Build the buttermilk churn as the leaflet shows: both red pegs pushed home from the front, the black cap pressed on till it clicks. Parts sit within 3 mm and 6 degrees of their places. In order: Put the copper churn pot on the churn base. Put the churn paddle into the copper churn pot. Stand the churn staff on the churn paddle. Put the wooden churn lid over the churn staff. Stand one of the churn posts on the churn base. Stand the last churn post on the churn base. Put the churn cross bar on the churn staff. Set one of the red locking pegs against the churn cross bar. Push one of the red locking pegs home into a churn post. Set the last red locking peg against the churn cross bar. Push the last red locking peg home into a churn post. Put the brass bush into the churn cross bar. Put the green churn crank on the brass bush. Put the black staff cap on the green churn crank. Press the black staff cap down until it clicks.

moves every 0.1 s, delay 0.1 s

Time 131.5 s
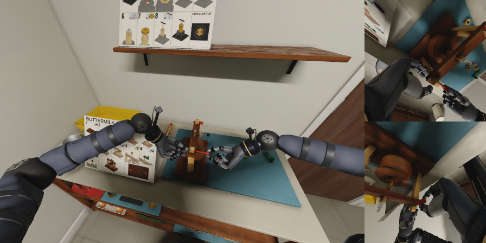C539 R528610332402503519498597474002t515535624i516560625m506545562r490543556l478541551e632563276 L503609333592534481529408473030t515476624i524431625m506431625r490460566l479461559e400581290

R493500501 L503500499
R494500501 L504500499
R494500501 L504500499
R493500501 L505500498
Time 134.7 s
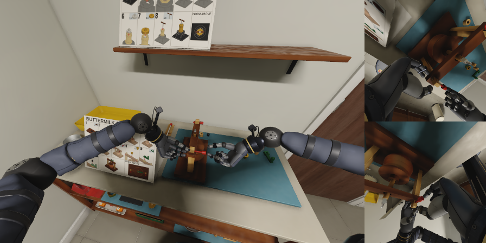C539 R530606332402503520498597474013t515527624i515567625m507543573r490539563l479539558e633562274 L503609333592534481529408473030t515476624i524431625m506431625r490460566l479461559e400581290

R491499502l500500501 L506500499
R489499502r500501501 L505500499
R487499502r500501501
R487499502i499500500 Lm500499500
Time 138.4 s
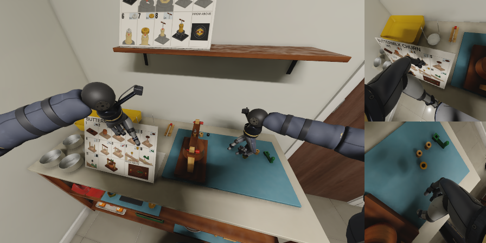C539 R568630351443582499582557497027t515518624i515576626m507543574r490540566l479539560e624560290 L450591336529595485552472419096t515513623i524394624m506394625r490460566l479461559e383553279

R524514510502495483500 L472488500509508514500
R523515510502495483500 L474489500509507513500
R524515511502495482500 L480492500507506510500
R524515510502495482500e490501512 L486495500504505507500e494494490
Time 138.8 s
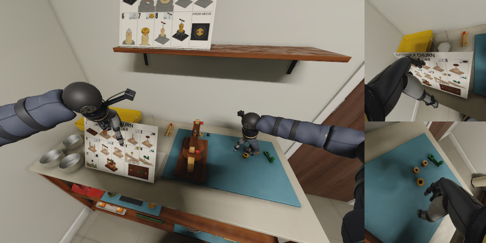C539 R580637355467594498594533505027t515518624i515576626m507543574r490540566l479539560e621561295 L437586337507600496545493411096t515513623i524394624m506394625r490460566l479461559e378550272

R523514510502495483500 L492497501502502504500
R521513510502495484500
R516511507501496488500
R512507505501497492500
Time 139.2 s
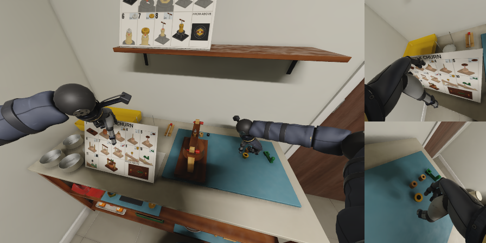C539 R591643360492600499599508514027t515518624i515576626m507543574r490540566l479539560e617562300 L433584337500600500541500409096t515513623i524394624m506394625r490460566l479461559e376549269

R506503503501499495500
hold
hold
hold
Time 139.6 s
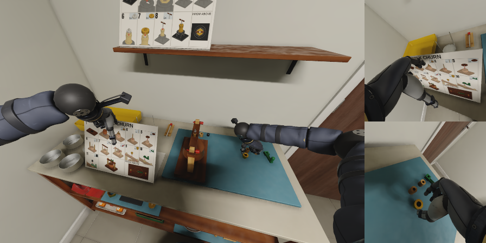C539 R594645362500600500599500516027t515518624i515576626m507543574r490540566l479539560e615563301 L433584337500600500542500409096t515513623i524394624m506394625r490460566l479461559e376549270

hold
R500508499
R500515499
R499517499
R499515500
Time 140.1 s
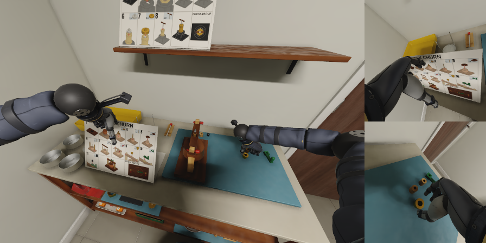C539 R595649362500600500599500516027t515518624i515576626m507543574r490540566l479539560e615565302 L433584337500600500542500409096t515513623i524394624m506394625r490460566l479461559e376549270

R500509499
R500503499
hold
hold
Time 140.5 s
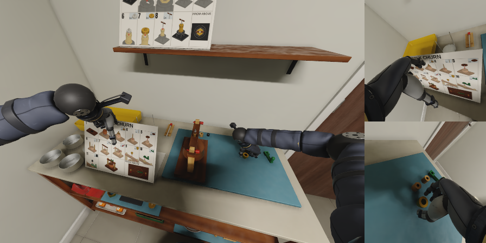C539 R594653361500600500599500516027t515518624i515576626m507543574r490540566l479539560e614566302 L433585337500600500542500409096t515513623i524394624m506394625r490460566l479461559e376549269

hold
hold
R500499500
R499499500
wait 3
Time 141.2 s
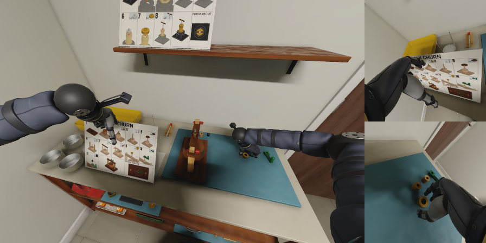C539 R594653361500600500599500516027t515518624i515576626m507543574r490540566l479539560e614566302 L433584337500600500542500409096t515513623i524394624m506394625r490460566l479461559e376549270

Rt500505500i500494500
hold
Rt500505500i500494500
Rt500504500i500494500
Rt500503500i500494500
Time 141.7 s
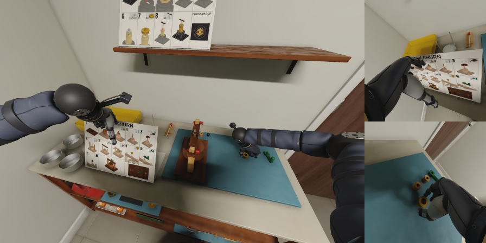C539 R594653361500600500599500516019t515523624i515570626m507543574r490540566l479539560e614567302 L433584337500600500542500409096t515513623i524394624m506394625r490460566l479461559e376549270

Rt500503500i500499500
Rt500502500i500496499
Rt500507499i501491498m500500498r500501499l500500499
Rt501512497i502485496m500500497r500500497l501500497
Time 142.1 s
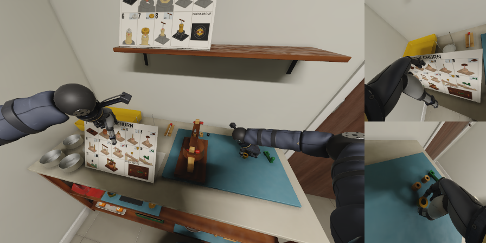C539 R594653361500600500599500516017t515524624i515568626m507543574r490540565l479539560e614567302 L433584337500600500542500409096t515513623i524394624m506394625r490460566l479461559e376549270

Rt501514496i502485496m500500497
Rt501516496i502485496m500500497r500500497l501501497
Rt501513497i502487497m500500497r500500497l501500498
R496495500500498500500t500508498i501492498m500500497r500500497l500500498
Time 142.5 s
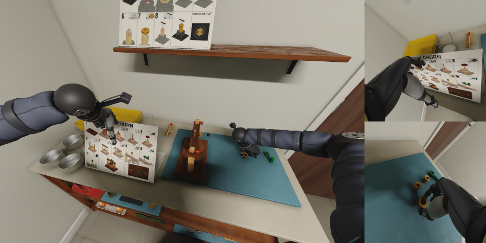C539 R594653361500600500599500516015t515525624i515566625m507543571r490540562l479540556e614567302 L433584337500600500542500409096t515513623i524394624m506394625r490460566l479461559e376549269

R489486500500495500500t500507499i501493499m500500497r500500497l500500498e501492500
R479476500500492500500m500500497l500500498e500486502
R467470500500488500500i501493498r499501499l500501498
R460466499500485500500i501492498m500501498
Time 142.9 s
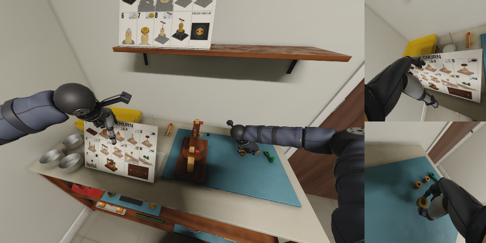C539 R587645361500600500597500525016t515524624i515567626m507543566r491540559l479540553e613563303 L433584337500600500542500409096t515513623i524394624m506394625r490460566l479461559e376548270

R458465499500484500500t501510498i501490497r500501499
R458466499500484500500t501511497i502489497m500501498l500501499
R458467500500485500500t501513497i502488497r500501498
R459466500500485500500t501514497i502487497m500501498l500501499e487483511
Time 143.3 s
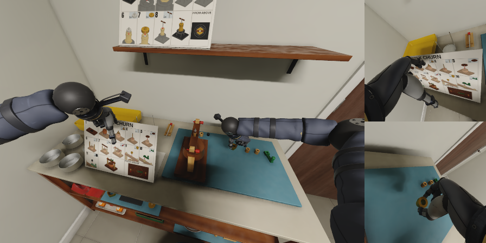C539 R571632361500600500589499545016t515524624i515566625m507544565r490541558l478541552e611557305 L433584337500600500542500409096t515513623i524394624m506394625r490460566l479461559e376548270

R459466499499484500500t501515497i502485496r499501499e486483511
R458466499499484501500r500501499l500500499e484484511
R459467499500485501500e484485510
R459465500500485500500r500501499e483483510
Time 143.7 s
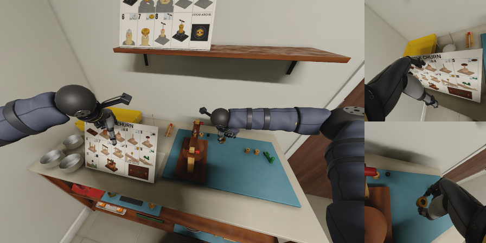C539 R551616360500600500574500567016t515525624i515566626m507545563r490542556l478542551e605551310 L433585337500600500542500409096t515513623i524394624m506394625r490460566l479461559e376549270

R459465499500484500500e481483510
R458466499500484500500e479483510
R458467499500484500500e479483509
R460468500500485501500e478484508
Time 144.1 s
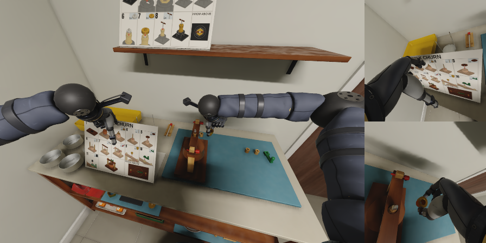C539 R532601360500600500556500583016t515525624i515566626m507545563r490543556l478542551e596544315 L433584337500600500542500409096t515513623i524394624m506394625r490460566l479461559e376549270

R462469500500486501500e481485506
R470479499500488500500e483489505
R481494499500492500500
R490507500
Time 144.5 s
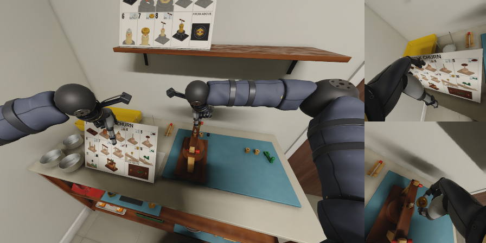C539 R518590359500600500540500592016t515525624i515566626m507545563r490543556l478542551e587538317 L433585337500600500542500409096t515513623i524394624m506394625r490460566l479461559e376549270

R496514500500499501500
R500514500
R501507500
hold
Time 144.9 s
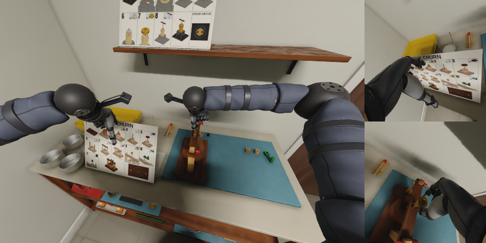C539 R516595359500600500537500593016t515525624i515566626m507545563r490543556l478542551e586540319 L433585337500600500542500409096t515513623i524394624m506394625r490460566l479461559e376549269

hold
R501500500
R502501500501500500500
R501505500
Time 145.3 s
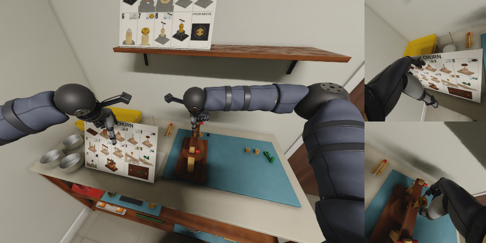C539 R516595359500600500537500593016t515525624i515566626m507545563r490543556l478542551e586540319 L433585337500600500542500409096t515513623i524394624m506394625r490460566l479461559e376549270

R500508499
R500509500
R500510500
R500510500
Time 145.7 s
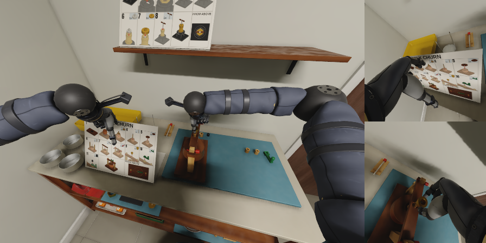C539 R516598359500600501537499593016t515525624i515566626m507545563r490543556l478542551e586542319 L433585337500600500542500409096t515513623i524394624m506394625r490460566l479461559e376549270

R500510500
R501509500
R501509500
R500510500
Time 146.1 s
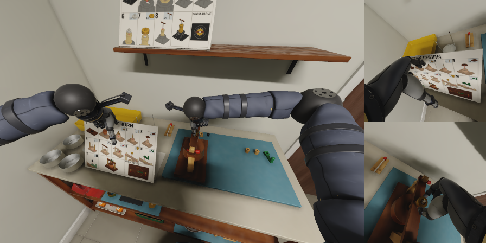C539 R516603359500600501537499593016t515525624i515566626m507545563r490543556l478542551e586544319 L433585337500600500542500409096t515513623i524394624m506394625r490460566l479461559e376549269

R500510500e498502501
R500509500e500500500
R500508500
R500505499
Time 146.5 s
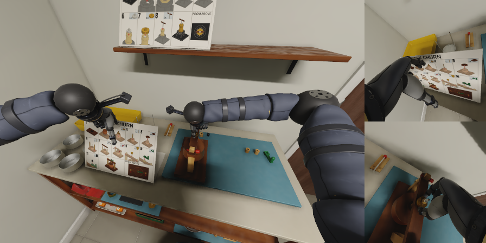C539 R516608359500600501537499593016t515525624i515566626m507545563r490543556l478542551e586545320 L433584337500600500542500409096t515513623i524394624m506394625r490460566l479461559e376548269

R500502499
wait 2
Rt501507498i501493498
Rt501500500i500500501
Rt500498500i500502500
Rt500498500i500503500
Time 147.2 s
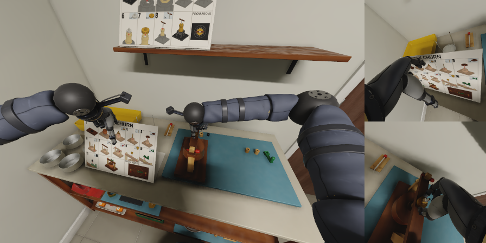C539 R516608359499600501537499593017t515524624i515567626m507545563r490543556l478542551e586546320 L433584337500600500542500409096t515513623i524394624m506394625r490460566l479461559e376549270

Rt500497500i500504500
Rt500492500i500509500m500499503r500499502l500499501
Rt499491500i500511499m500499506r500497503l501497503
Rt499491500i500510499r500498506l501498505
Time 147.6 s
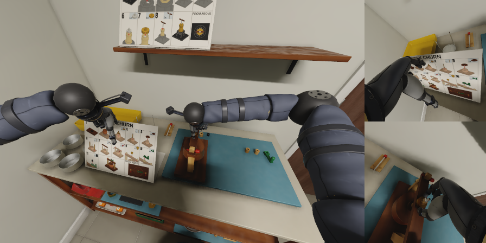C539 R516608359499600501537499593020t515522624i515569626m507545563r490543556l478542551e586546320 L433584337500600500542500409096t515513623i524394624m506394625r490460566l479461559e376549270

R500501500t500493500m499500506r500499504
Ri500499500m499500505
Rm500499505r500500502l500500502
Ri500497501
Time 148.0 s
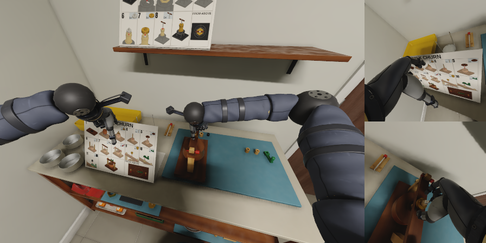C539 R516608359499600501537499593032t515515624i515580625m506544570r490540561l478539556e586546320 L433584337500600500542500409096t515513623i524394624m506394625r490460566l479461559e376548270

R500500499r500500502l500500502
Rt500499500i500499500r500500502
R502496500t500503500i500497499r500500503l501500502
R505489500500501500500t501513499i502488498m500500498r500500501l501500500
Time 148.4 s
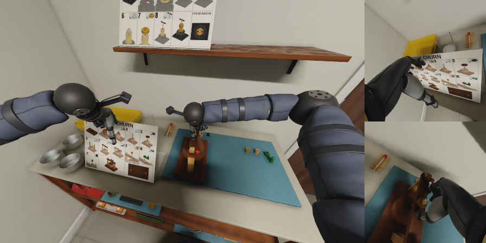C539 R516608359499600501537499593033t515512624i515577626m507543574r490540564l478539558e586546320 L433584337500600500542500409096t515513623i524394624m506394625r490460566l479461559e376548270

R516492501500505500500t501521497i502481496m500500497r500500497l501501498
R533504502500510500500t501521496i502483496m500500497r500500497l501500497
R545514502500513500500t499493501i499511502m500500502r500500502l500500502
R550518503500515500500t499486503m500500502r500500502l500500502e529509486
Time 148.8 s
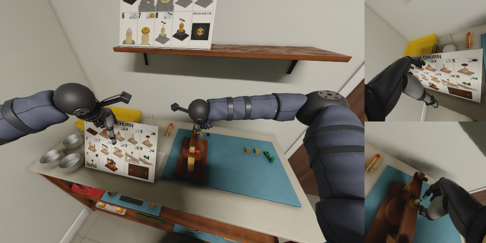C539 R524606360500600501544499590005t516531622i517559622m507543571r490540563l479540557e591546318 L433584337500600500542500409096t515513623i524394624m506394625r490460566l479461559e377549270

R550518503500515500500m500500502r500500502l500500502e527506485
R549518503500515500500r500500501l500500501e526507484
R549518502500515500500e523508484
R549518502500515500500
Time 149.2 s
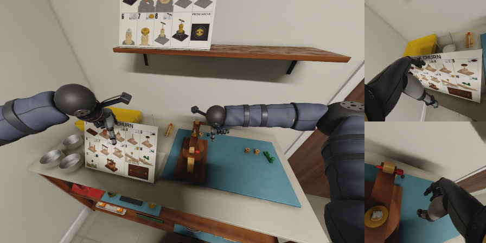C539 R545615361499600501563500578027t515518625i515576625m507543574r490540565l479539559e603550311 L433585337500600500542500409096t515513623i524394624m506394625r490460566l479461559e376549270

R549517503500515500500
R550517503499515500500
R549518503499515499500
R549518503500515499500e514506486
